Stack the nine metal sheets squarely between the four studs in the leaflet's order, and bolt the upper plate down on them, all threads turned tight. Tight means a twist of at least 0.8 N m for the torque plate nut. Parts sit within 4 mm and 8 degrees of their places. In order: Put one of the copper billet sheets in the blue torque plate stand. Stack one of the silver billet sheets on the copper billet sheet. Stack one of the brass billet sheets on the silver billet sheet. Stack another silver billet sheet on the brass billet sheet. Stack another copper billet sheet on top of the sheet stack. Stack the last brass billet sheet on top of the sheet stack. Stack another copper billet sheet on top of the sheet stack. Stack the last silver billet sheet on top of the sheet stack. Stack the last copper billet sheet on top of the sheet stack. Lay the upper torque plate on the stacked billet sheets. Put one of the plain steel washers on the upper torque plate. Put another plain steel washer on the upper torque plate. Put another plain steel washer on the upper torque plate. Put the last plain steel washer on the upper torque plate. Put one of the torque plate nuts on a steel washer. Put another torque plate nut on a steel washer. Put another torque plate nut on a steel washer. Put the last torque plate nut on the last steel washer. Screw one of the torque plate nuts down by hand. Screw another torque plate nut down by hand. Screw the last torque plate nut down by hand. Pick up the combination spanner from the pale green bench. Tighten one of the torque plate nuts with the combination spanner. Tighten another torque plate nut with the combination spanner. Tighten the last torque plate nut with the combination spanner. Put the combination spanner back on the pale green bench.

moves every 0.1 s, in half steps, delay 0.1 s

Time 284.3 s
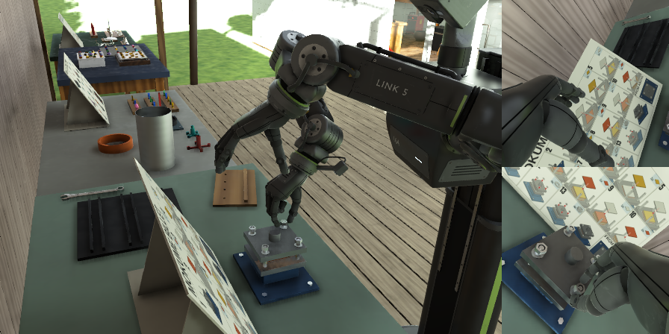C525 R518630460500600500412500452010t513524604i513555605m506537563r492534556l482533551e526557541 L501577416500600500598500480081t513510603i518411604m503410605r489410602l476412586e590552381

Rt500505500
Rt500505500i501495500
Rt500501500i501497500
Rt500505498i501495498m500500499r500500499l500500499
Rm500500497r499500497l500500498
Rt501507498i501493498
Rm500500497l500500498
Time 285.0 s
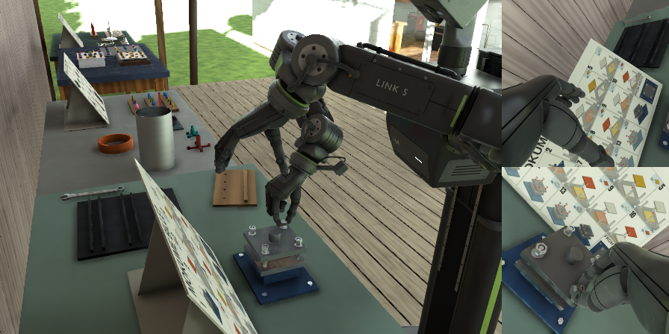C525 R517630460500600500412500452003t513528604i513550605m506536561r492534554l482533549e526557541 L501577416500600500598500480081t513510603i518411604m503410605r489410602l476412586e590552381

Rm500500497r500500498l500500498
hold
hold
Rm500500499r500501499l500501499
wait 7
Rt500503499i500497499m500500501r500500501l500500501
Rt500496500i500504500m500500502r500500502
Rt499495500i501505500m500500503l500500502
Rt496497500i504503500r500500502
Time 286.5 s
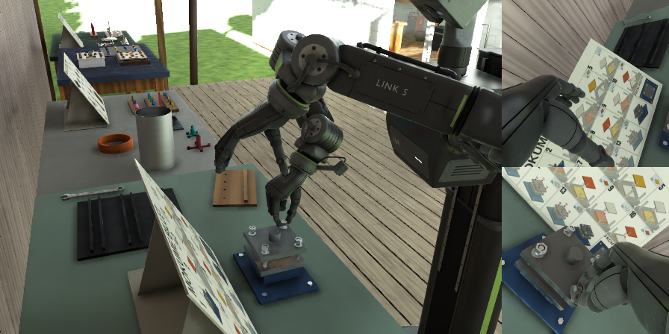C525 R518630460500600500412500452004t513527604i513551606m506537558r492535552l482534547e526557541 L501577416500600500598500480081t513510603i518411604m503410605r489410602l476412586e590552381

Rt492501500i508500500m500500502r500500502l500500502
Rt490504500i509496500
Rt493506500i507494500m500500502r500500502
Rt498506500i502494500l501500501
Rt503507500i498493499
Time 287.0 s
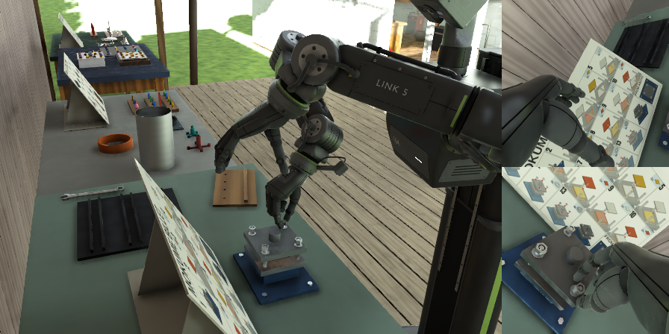C525 R518630460500600500412500452003t503528605i524551606m506537561r492535554l481534549e526557541 L501577416500600500598500480081t513510603i518411604m503410605r489410602l476412586e590552381

Rt506507499i495493498
Rt506504500i496495499l500500501
Rm500501501r500500501
Rt506503499i497496498
Rt507504499i497496498
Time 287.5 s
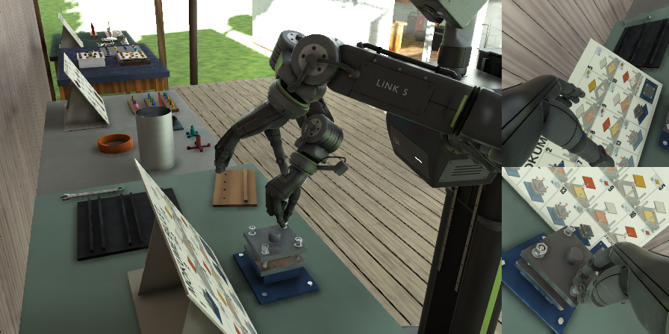C525 R518630460500600500412500452000t505532605i521547606m506537562r492535556l482534550e526557541 L501577416500600500598500480081t513510603i518411604m503410605r489410602l476412586e590552381

Rt507504498i496497498
Rt507504498i496496498
Rt508505498i496495498
hold
Rt506507498
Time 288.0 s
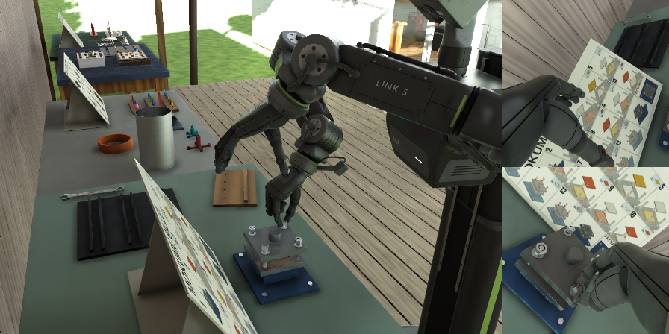C525 R517630460500600500412500452002t510529605i515549606m506537563r492535556l482534551e526557541 L501577416500600500598500480081t513510603i518411604m503410605r489410602l476412586e590552381

Rt503500500i499501500
Rt503497500i499504500
Rt502496500i499505500
Rt499496500i501503500
Rt493499500i506501500
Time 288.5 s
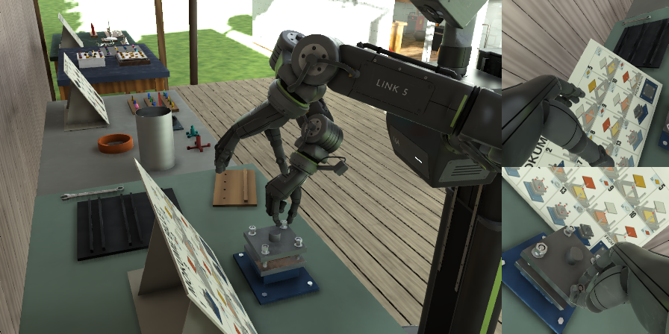C525 R518630460500600500412500452007t515526605i513553606m506537563r492535556l482534551e526557541 L501577416500600500598500480081t513510603i518411604m503410605r489410602l476412586e590552381

Rt488503500i510497500
Rt488506500i510495500
Rt494506499i505494499
Rt501507499i500493499
Rt506507499i496492498
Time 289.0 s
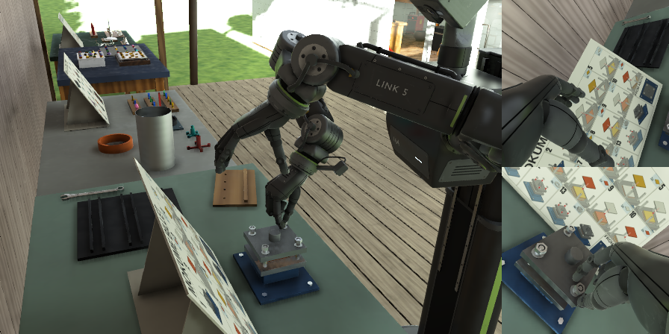C525 R518630460500600500412500452002t502529605i524550606m506537563r492535556l482534551e526557541 L501577416500600500598500480081t513510603i518411604m503410605r489410602l476412586e590552381

Rt506507500i495493499
Rt506504500i497496499
Ri497497499
Rt507503499i497497498
Ri496497498
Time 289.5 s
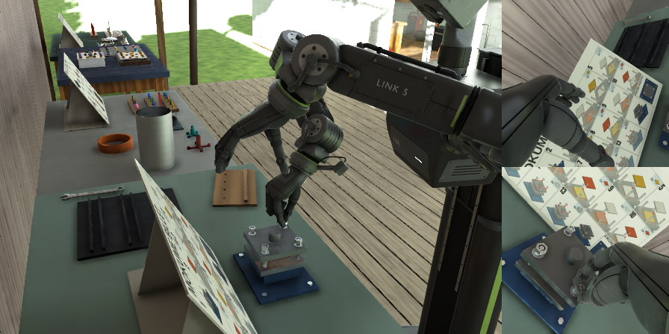C525 R518629460500600500412500452000t505532605i521546606m506537563r492535556l482534551e526557541 L501577416500600500598500480081t513510603i518411604m503410605r489410602l476412586e590552381

Rt508504498i496496498
Ri496495498
Rt508505498i497495498
hold
Rt505507498
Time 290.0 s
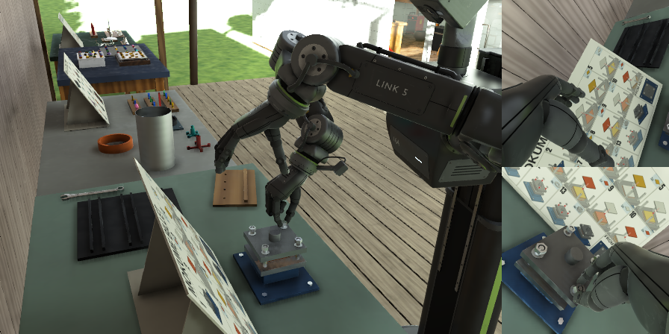C525 R517630460500600500412500452002t511529605i515550606m506537563r492535556l482534551e526557541 L501577416500600500598500480081t513510603i518411604m503410605r489410602l476412586e590552381

Rt503498500i499502500
Rt502495500i499505500
Rt500496500
Rt495498500i504502500
Rt490501500i509499500
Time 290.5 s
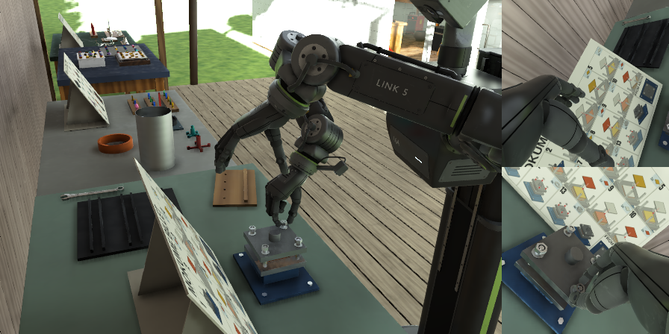C525 R518630460500600500412500452008t515525605i513554606m506537563r492535556l482534551e526557541 L501577416500600500598500480081t513510603i518411604m503410605r489410602l476412586e590552381

Rt488505500i511495500
Rt492506500i507494500
Rt498507499i501494499
Rt504507499i497493499
Rt506507499i495493498
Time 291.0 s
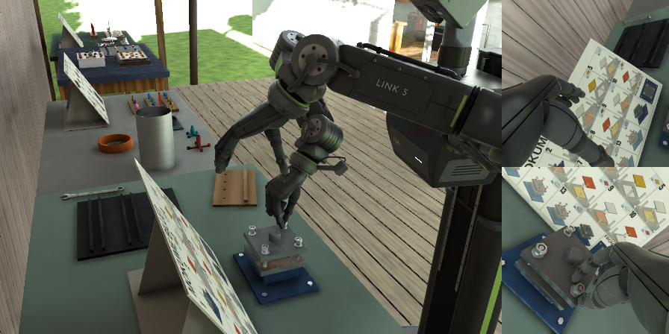C525 R518630460500600500412500452001t502530605i524548606m506537563r492535556l482534551e526557541 L501577416500600500598500480081t513510603i518411604m503410605r489410602l476412586e590552381

Rt506504500i497495499
Ri497496499
Rt506503500i497496499
Rt507503499i497497498
Rt507503499i496496498
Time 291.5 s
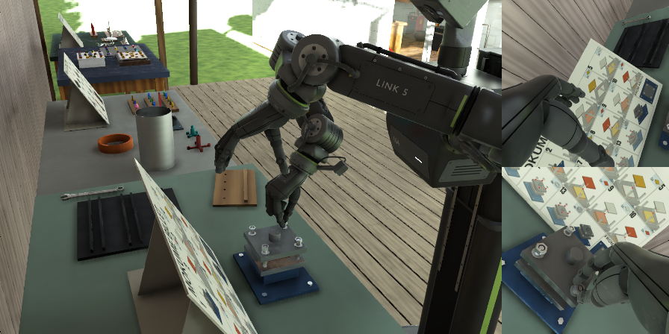C525 R518630460500600500412500452000t505532605i520547606m506537563r492535556l482534551e526557541 L501577416500600500598500480081t513510603i518411604m503410605r489410602l476412586e590552381

Rt508504498i496496498
Rt508505498i496495498
Rt507506498
hold
Rt503499500i499501500
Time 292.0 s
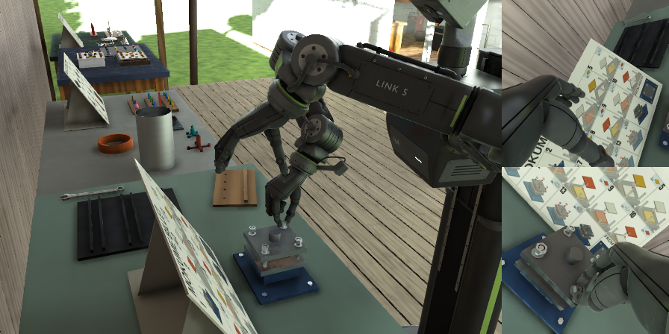C525 R517630460500600500412500452003t512528605i514550606m506537563r492535556l482534551e526557541 L501577416500600500598500480081t513510603i518411604m503410605r489410602l476412586e590552381

Rt503496500i499504500
Rt502496500i499504500
Rt497497500i502503500
Rt491500500i507500500
Rt488503500i510497500
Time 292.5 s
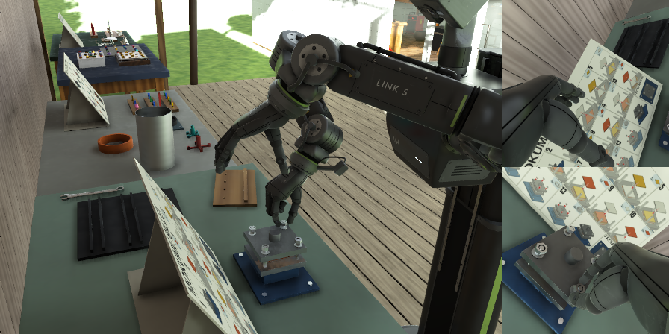C525 R518630460500600500412500452009t514524605i513554606m506538563r492535556l482534551e526557541 L501577416500600500598500480081t513510603i518411604m503410605r489410602l476412586e590552381

Rt489505500i509495500
Rt496506499i504494499
Rt502508499i499493499
Rt506508499i496492498
Rt507505500i496495499
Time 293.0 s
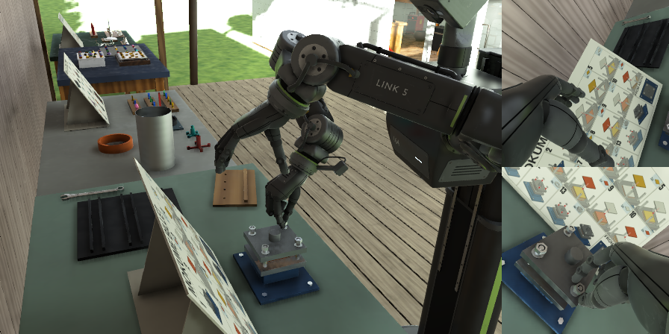C525 R518630460500600500412500452000t503531604i523547605m506537563r492535556l482534551e526557541 L501577416500600500598500480081t513510603i518411604m503410605r489410602l476412586e590552381

R501500502
Ri497497499
Rt506503499i497497499
Rt507504498i496497498
Rt508504498i496496498
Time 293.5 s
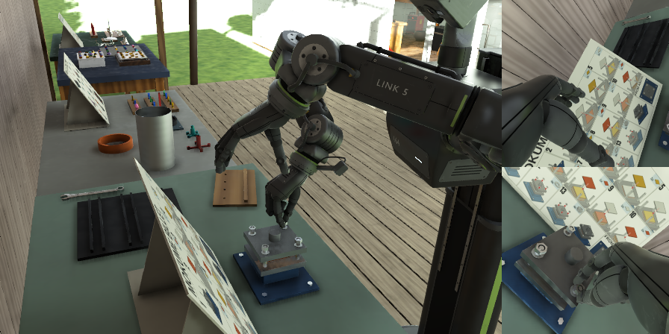C525 R517630459500600500412500452000t506531605i520547606m506538563r492535556l482534551e526557541 L501577416500600500598500480081t513510603i518411604m503410605r489410602l476412586e590552381

Rt508505498i496496498
Rt507506498i497495498
Rt506507498
Rt504500500i499501500
Rt503498500i499503500
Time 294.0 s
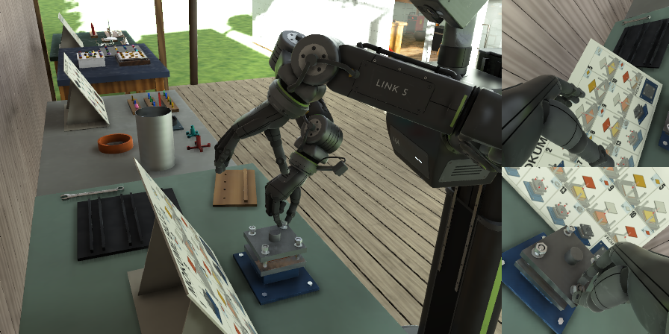C525 R517630460500600500412500452003t512528605i514549606m506537563r492535556l482534551e526557541 L501577416500600500598500480081t513510603i518411604m503410605r489410602l476412586e590552381

Rt502496500i499505500
Rt499497500i500504500
Rt494498500i505502500
Rt489502500i509498500
Rt488505500i510495500
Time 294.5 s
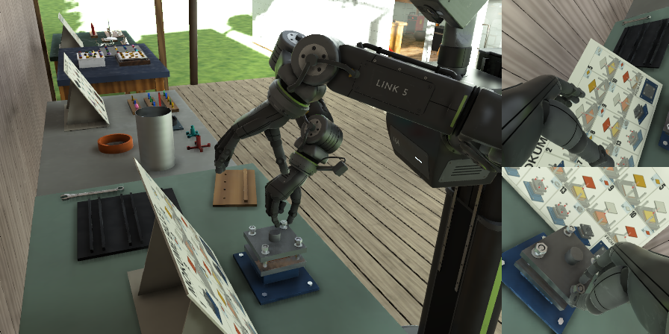C525 R517630459500600500412500452009t513524605i514554606m506538563r492535556l482534551e526557541 L501577416500600500598500480081t513510603i518411604m503410605r489410602l476412586e590552381

Rt493506500i507494500
Rt500507499i501493499
Rt505508499i497492499
Rt506507499i495493498
Rt506504500i497496499
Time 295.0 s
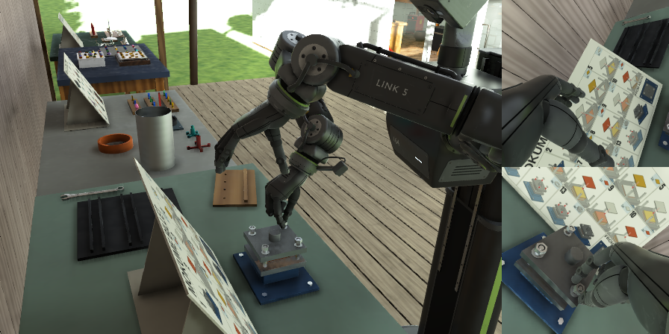C525 R517630460500600500412500452000t504532604i523546605m506538563r492535556l482534551e526557541 L501577416500600500598500480081t513510603i518411604m503410605r489410602l476412586e590552381

Ri497497499
Rt506503499i497497499
Rt507504498i496497498
Rt508504498i496496498
Rt508505498i496496498
